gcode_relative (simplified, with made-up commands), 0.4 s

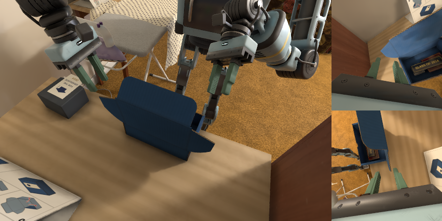R 554 -231 233, 2 34 -94, 100 -8 -1, 36. L 485 73 253, 81 0 -59, -43 -68 -59, 36. Base. Camera 838 43 565, -60 -17 -78, -33 94 4

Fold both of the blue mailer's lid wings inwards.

T1 G91 G1 X5.8 Y-4.0 Z-1.6 A0.1 B0.0 C-0.4 S36.4
T2 G91 G1 X48.0 Y0.7 Z20.1 A4.9 B21.8 C-14.8 S35.6
